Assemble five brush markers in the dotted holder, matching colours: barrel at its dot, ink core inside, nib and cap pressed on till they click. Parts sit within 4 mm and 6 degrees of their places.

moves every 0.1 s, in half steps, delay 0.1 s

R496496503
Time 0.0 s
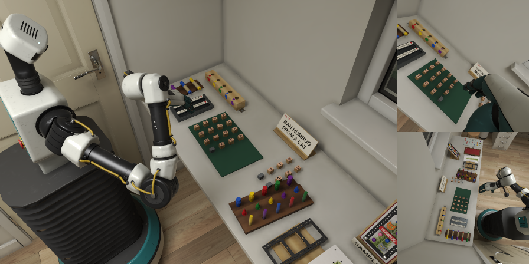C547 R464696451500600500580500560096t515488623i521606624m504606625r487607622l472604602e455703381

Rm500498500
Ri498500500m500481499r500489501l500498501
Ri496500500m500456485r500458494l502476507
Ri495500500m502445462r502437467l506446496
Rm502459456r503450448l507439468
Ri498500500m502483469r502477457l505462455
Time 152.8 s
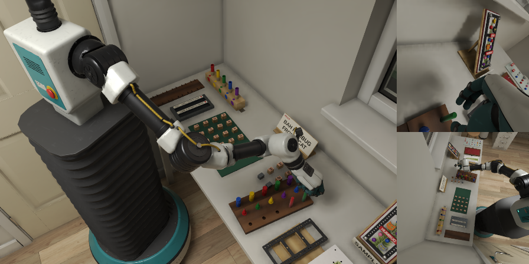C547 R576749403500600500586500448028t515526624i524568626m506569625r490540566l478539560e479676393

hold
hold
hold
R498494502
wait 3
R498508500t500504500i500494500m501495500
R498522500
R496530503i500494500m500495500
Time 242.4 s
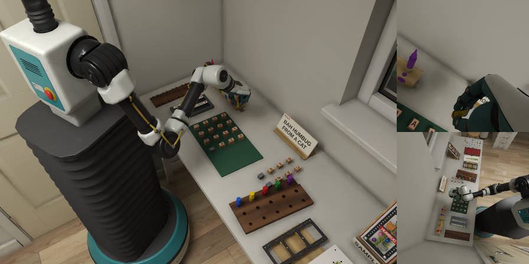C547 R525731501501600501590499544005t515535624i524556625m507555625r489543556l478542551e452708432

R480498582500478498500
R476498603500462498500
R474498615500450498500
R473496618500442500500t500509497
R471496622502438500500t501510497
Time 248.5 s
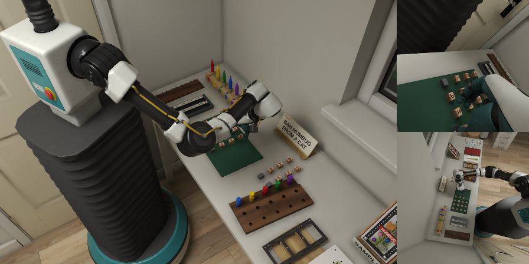C547 R523745458500600502408499539034t515522625i524572626m507572625r490540566l478539560e484681408

R514514379498460498500
R514512379498462498500
R514514377496466499500
R514514379498472498500
R513514383498478500500
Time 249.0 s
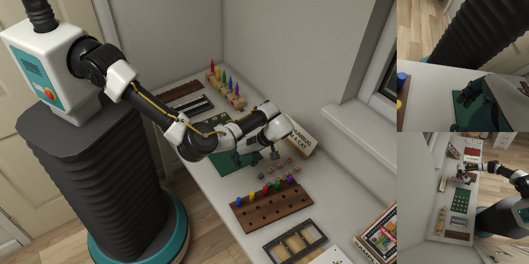C547 R528750424500600501400500507034t515522625i524572626m507572625r490540566l478539560e485674399

R511514394498486500500
R506516419498492500500
R504518448
R500514478
R497506495
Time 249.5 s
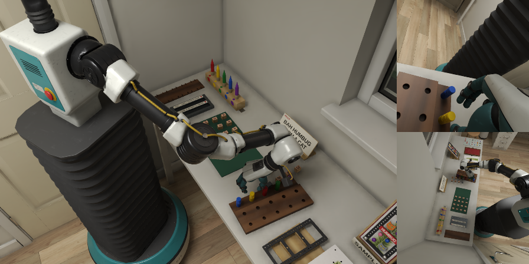C547 R530755408499600501400499502034t515522625i524572626m507572625r490540566l478539560e485673399

hold
hold
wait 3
R497494505
hold
hold
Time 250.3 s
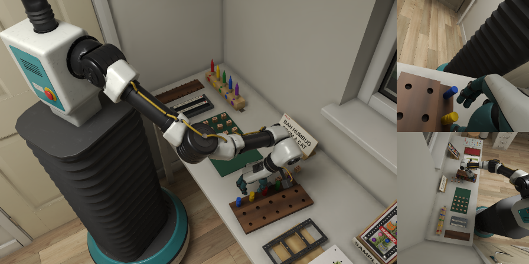C547 R530755408499600500400499502034t515522625i524572626m507572625r490540566l478539560e485674399

hold
R500510500500500498500t500506500i500495500m500495500
R500524498
R498534500i500494500m500495500
R498530500t500505500i500494500m500495500
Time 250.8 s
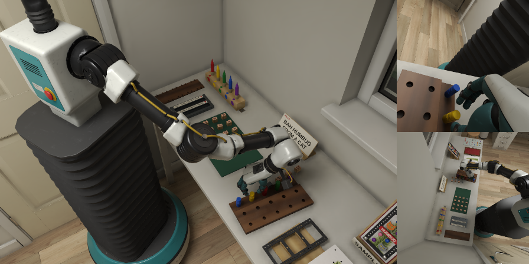C547 R531759408500600500400500502025t515527625i524567626m507567625r490540566l478539560e484678404

R496518503t500505500i500494500m500495500
Ri500494500m500495500
Rt500505500i500494500m500495500
Rt500505500i500494500m500495500
Rt500500499i500497500m500495500
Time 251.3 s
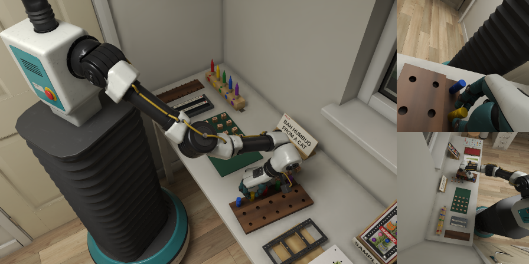C547 R531762408500600500400500502012t515532625i524559626m507560625r490540566l478539560e484680407

Rt501506498i499497499m500498499
Rt501512496i499495498m499497498r500500497l501500498
Rt502517495i499493497m499495497
Rr500500497l501500497
Ri498492497m500493497r500500497
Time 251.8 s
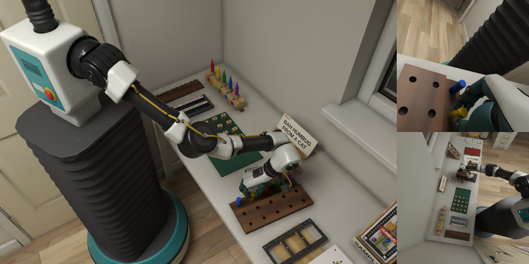C547 R531762408500600500400500502009t515534624i524558626m506559625r490540564l479539558e484680407

Ri498491497l501500497
Rr500500497
hold
Rm500494497r500501497l500500498
hold
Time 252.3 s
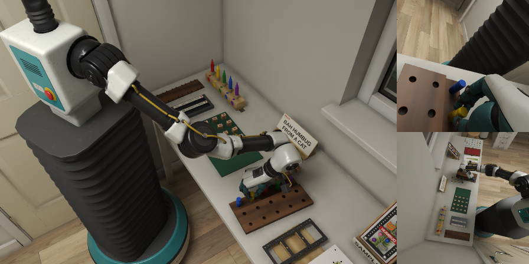C547 R531762408500600500400500502009t515534624i524558626m506559625r490540560l479539555e484680407

R494494501r500501497l500500498
hold
hold
Rr499501499l500501499
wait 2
R496478501r500502499l500501499
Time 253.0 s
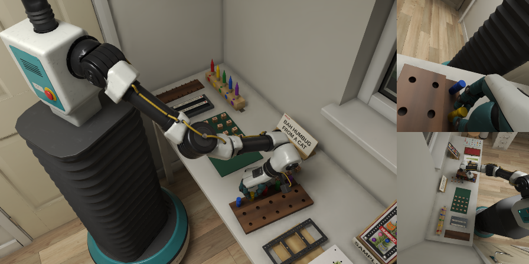C547 R531762408500600500400500502009t515534624i524558626m506559625r490542556l478540552e484680406

R495460505
R493446526500502500500
R488444553500504500500
R484452585500510500500
R483462609500516500500
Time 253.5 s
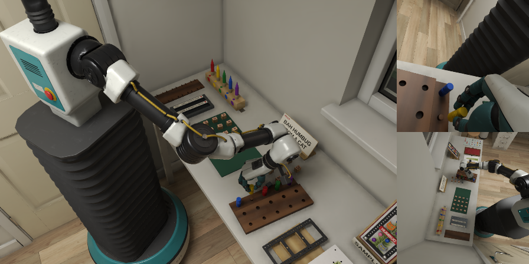C547 R529753415501600500400501504009t515534624i524558626m506559625r490543556l478541551e485672397

R482470622502524502500
R481474626502530502500
R481476620500536500500
R481476620500538500500
R481474620500540500500
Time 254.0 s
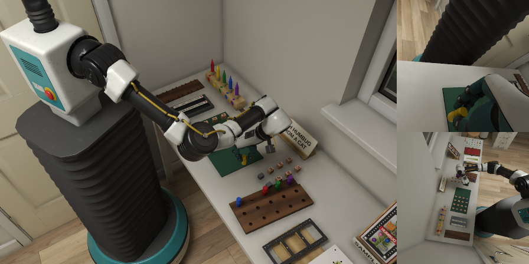C547 R525745448500600499405500531009t515534624i524558626m506559625r490543556l478541551e485677404

R482474622502540500500
R482476622502540500500
R482476624502542500500
R482476622500542500500
R482474622500540500500
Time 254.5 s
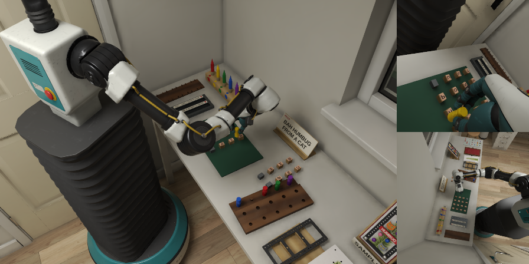C547 R521740480500600500422500563009t515534624i524558626m506559625r490543556l478541551e482687416

R482474622500540500500
R480474622502540500500
R481476620502540500500
R481476620500540498500
R482476622500540498500
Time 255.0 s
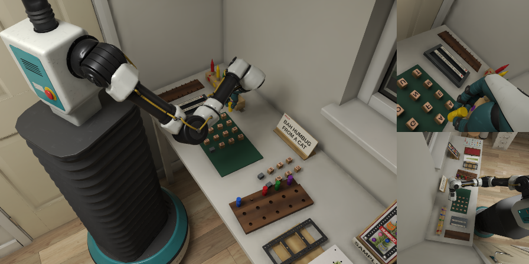C547 R517735508500600500446500584009t515534624i524558626m506559625r490543556l478541551e475696438

R480474622502542500500
R480474622502542500500
R481474620500540498500
R482474622500538498500
R481476620500536498500i497490497m500495498
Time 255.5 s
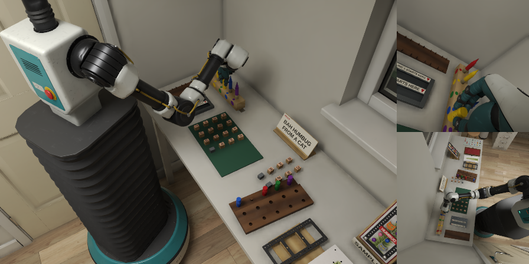C547 R513729539500600500479500598009t515534624i524558626m506559625r490543556l478541551e463697466

R479476620500530498500
R481476620500524498500
R483480609502516498500
R486488593502508498500
R490500561
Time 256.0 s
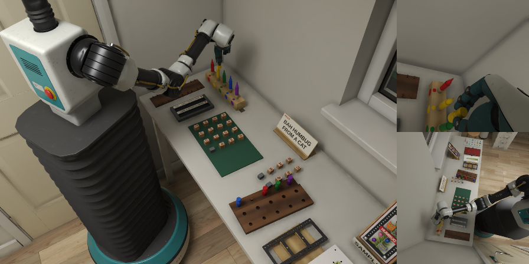C547 R509724570500600500501500600009t515534624i523558626m507559625r490543556l478541551e457684490

R493508534
R495508513
hold
R498496498500502500500
hold
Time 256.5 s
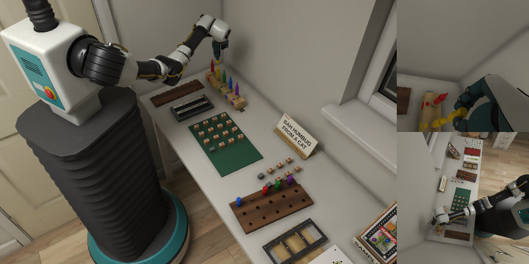C547 R508725576500600500501500600009t515534624i523558626m507559625r490543556l478541551e457681493

hold
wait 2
R498498498
R499498496
hold
hold
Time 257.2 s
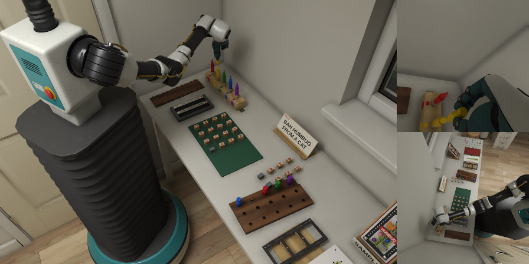C547 R508726576500600500502500600009t515534624i523558626m507559625r490543556l478541551e457681493

hold
R498498500503500504500
R498500500504500507500
R498502498504500507500
R498502498
R498506498
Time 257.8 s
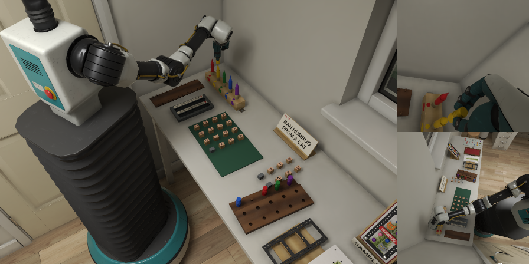C547 R508727576496600502502498600009t515534624i523558626m507559625r490543556l478541551e459681492

R496510501
R496514501
R496518499
R498522498
R498526498500500500500
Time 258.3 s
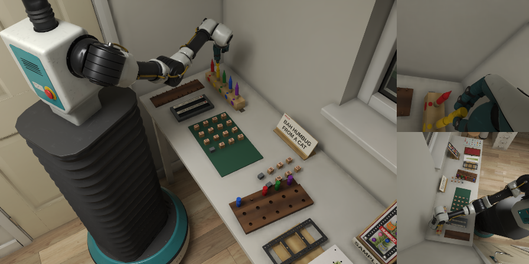C547 R508731576496600502502498600009t515534624i523558626m507559625r490543556l478541551e459681492

R498526498
R498520500
R498510500
hold
hold
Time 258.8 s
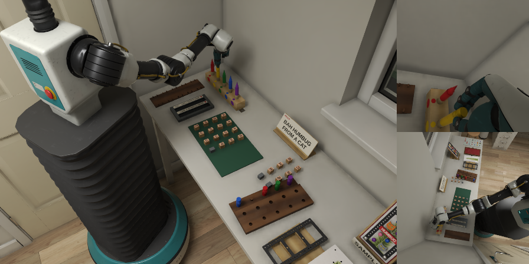C547 R508736576495600502502498600009t515534624i523558626m507559625r490543556l478541551e459680493

Rt501510497i499492497m500496499
R498494498t500503499i500497499m500499499
Rt500499500i500501500m500501500
R498490498t500497500i499504500m500503500
R496478499t500496500i500505500m500505500
R497462496t500488500i499515499m500513500r500498504l500500503
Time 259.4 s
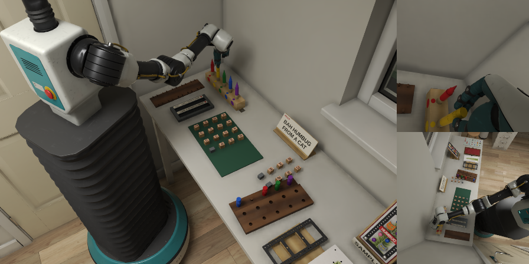C547 R508735576495600502502498600016t515531624i523561626m507562625r490543556l478541551e459680492

R507444482500502500500t500491500i500512499m500509500l500499503
R517436462500504500500i500507499r500498507l501498506
R533456430500508500500r500500504l501499503
R547482407498512500500r500500502
R556506391498518500500i500499500r500500502l500500502
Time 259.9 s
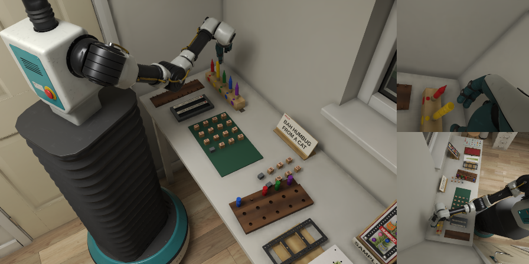C547 R513724566496600502506498600035t515522624i523572625m507571625r490541562l478540556e461688483

R557514389498524498500
R557520387498526498500r500500502
R555518389500528498500r500500502l500500502
R557520389500528500500
R555520389498528500500r500499501l501500501
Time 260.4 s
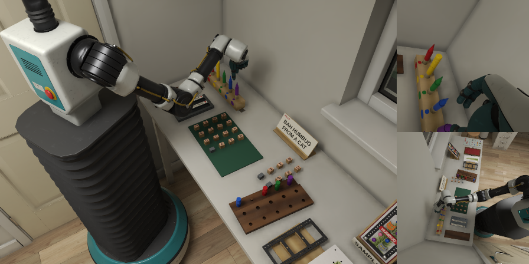C547 R529729537497600502528499596035t514522624i523571625m507571625r490541565l478539559e468697458

R557518389498528498500r500499501
R557518389498528498500
R557518389498528498500
R557518389500528498500
R555520387500528498500
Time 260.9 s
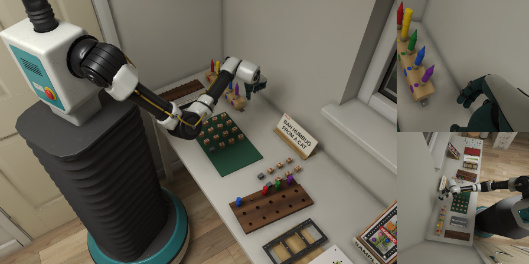C547 R544735509498600501551500586034t514522624i523571625m507571625r490540566l479540559e474696432

R555518389498528498500
R555518389498528498500
R558518391498528498500
R556520391500528498500
R557520389498528498500
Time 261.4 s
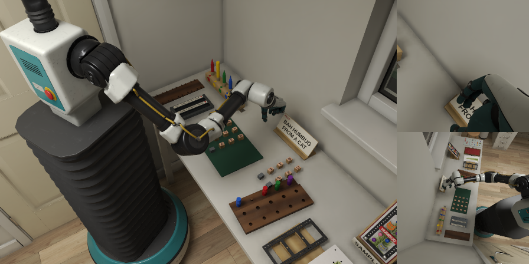C547 R559740480499600501570500571034t514522624i523571625m507571625r490540566l479540559e479688412

R557518389498524498500
R556518391500520500500
R551520398500514500500
R545520411500508498500
R531520439
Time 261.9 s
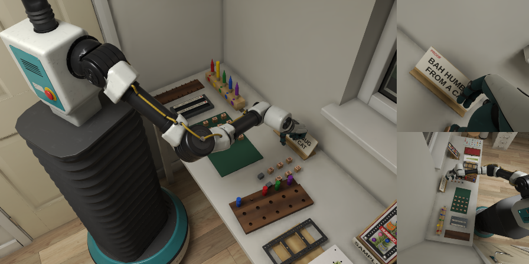C547 R573746452499600501582500557034t514522624i523571625m507571625r490540566l479540559e483679404

R516520466
R504512489498500500500
R498502498
hold
hold
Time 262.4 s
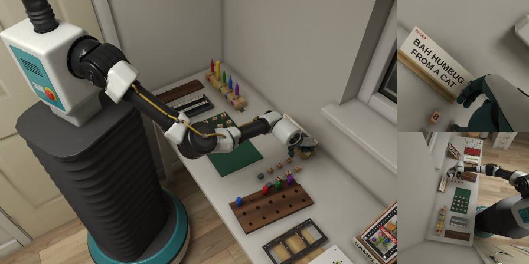C547 R577750446500600500582500557034t514522624i523571625m507571625r490540566l479540559e484679406

R498496500
B499501499
B495503489
B487506474
B482508465
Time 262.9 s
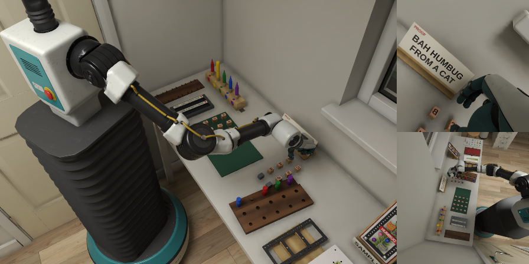C547 R575751438499600499584501554034t514522624i523571625m507571625r490540566l479540559e480680401

B484507469
B491504483
hold
hold
hold
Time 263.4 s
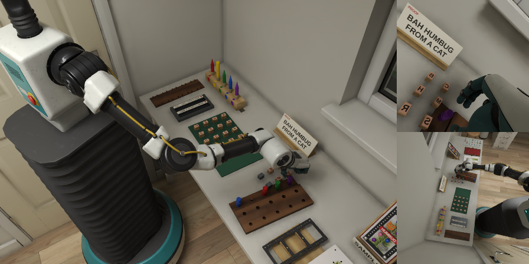C547 R568750424500600500587500549034t514522624i523571625m507571625r490540566l479540559e472680394

hold
hold
hold
hold
hold
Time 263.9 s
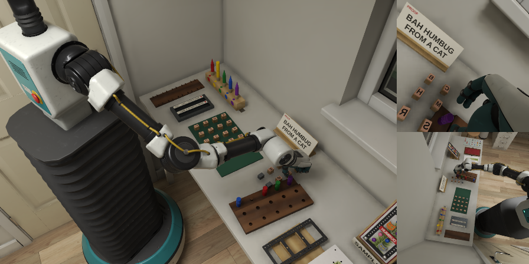C547 R568750424500600500587500549034t514522624i523571625m507571625r490540566l479540559e472680393

hold
R501508504
R501516504
R499520504
R496518503
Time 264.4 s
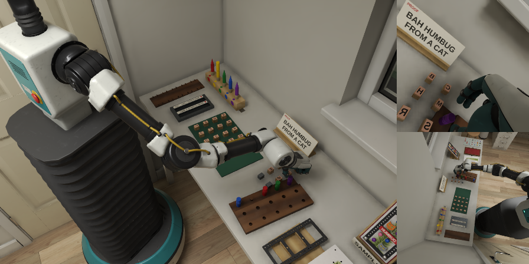C547 R569753424500600500587500549034t514522624i523571625m507571625r490540566l479540559e472681397

R496510501
hold
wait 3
R496494503
hold
hold
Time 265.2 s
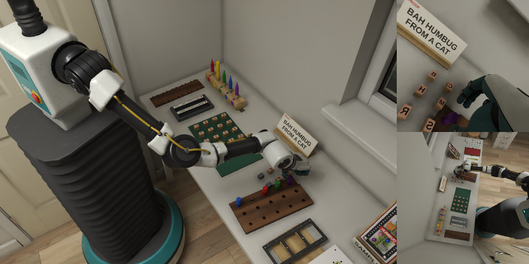C547 R569755424500600500587500549034t514522624i523571625m507571625r490540566l479540559e472682398

hold
R496510499t501505500i500496500m500495500
R493524497500502500500
R494532499t500505500i500496500m500495500
R496528501t500504500i500496500m500495500
R496518501t500504500i500496500m500495500
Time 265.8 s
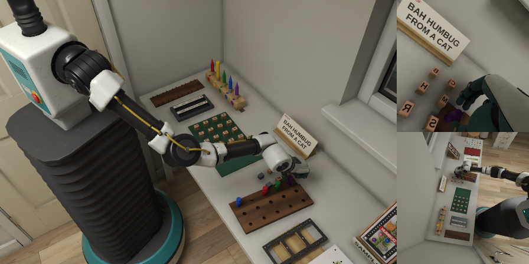C547 R568761424500600500588500548023t515527624i523566625m507565625r490540566l479540559e473684403

Rt500504500i500496500m500495500
Rt500504500i500496500m500495500
Rt500504500i500496500m500495500
Rt500504500i500496500m500495500
Rt499500500i500496500m499500500
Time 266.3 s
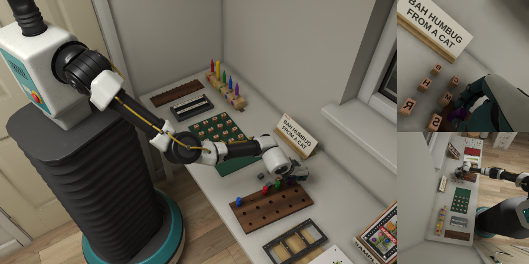C547 R568762424500600500588500548013t515532625i523560625m507559626r490540566l479540559e473684404

Ri500496500
Rt500503499i500500499m500497499
Rt501510497i500499499m500494498r500500499l500500499
Rt502514497i499497499m500493498r500500497l500500497
Rt501512497i499496499
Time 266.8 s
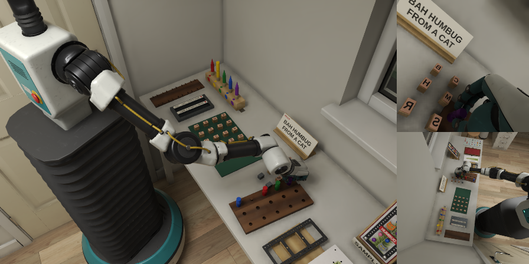C547 R568762424500600500588500548010t516533624i524559625m506558626r490540565l479540558e473684404

Ri499495498r500500497
Rm499493497r500500497l501501498
R496486501l501501498
R496468501i499495499r500500497l501501498
R491450516500498500500m500494497r500500497l500500498
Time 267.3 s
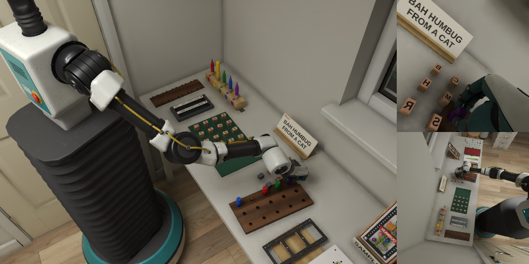C547 R568760424500600500588500548009t516534625i524559625m506557626r490540561l479541555e472684402

R482440542500496500500
R472442573500490500500r500501497l500500498
R465450599500482500500
R458458615500474500500t500511496i499494498l500501498
R457464621500468500500t500510497i499495498r500501499
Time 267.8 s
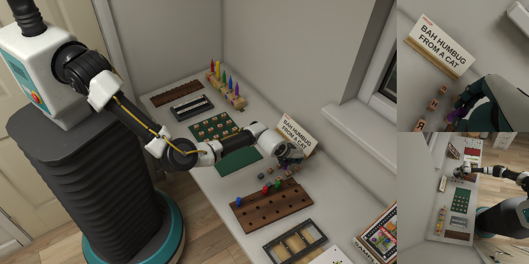C547 R562748442500600500581500558009t516534624i524559625m506557626r490541557l479541552e469685397

R457466621500464500500
R457466621502462500500r499502499
R457466621502462502500
R457466619500462502500
R457464619500462500500
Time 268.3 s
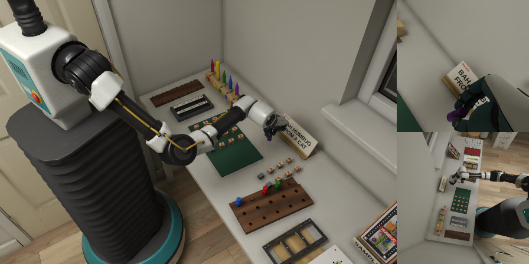C547 R552741470500600500561500579009t516533624i524559625m506557626r490542556l478542551e469691413

R457464619500462500500
R457464619500462500500
R457466621500462500500
R457466619500462500500
R456466617500462500500
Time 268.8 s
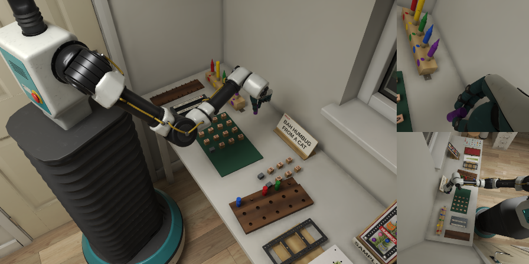C547 R542733501500600500531500595009t516533624i524559625m506557626r490543556l478542551e469693439

R457464619500464500500
R457464619500468500500
R459468610500476500500
R461474600502484500500
R469484578502492500500
